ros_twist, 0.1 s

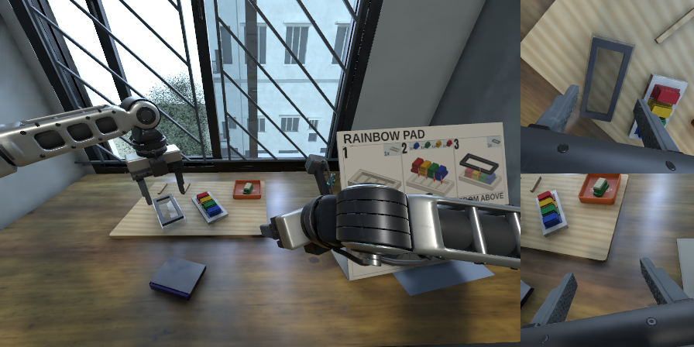R 410 48 100, 56 46 -69, 63 -78 0, 80. L 449 371 85, 0 0 -100, 78 -62 0, 70. Base. Camera 127 24 379, 84 23 -50, 26 -96 0

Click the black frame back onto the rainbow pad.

right_twist: {linear: {x: 0.000, y: 0.000, z: 0.000}, angular: {x: 0.00, y: 0.00, z: 0.00}}
right_gripper: {position: 0.080}
left_twist: {linear: {x: -0.007, y: 0.011, z: -0.011}, angular: {x: 0.00, y: 0.00, z: 0.00}}
left_gripper: {position: 0.070}
cmd_vel: {linear: {x: 0.000, y: 0.000}, angular: {z: 0.00}}
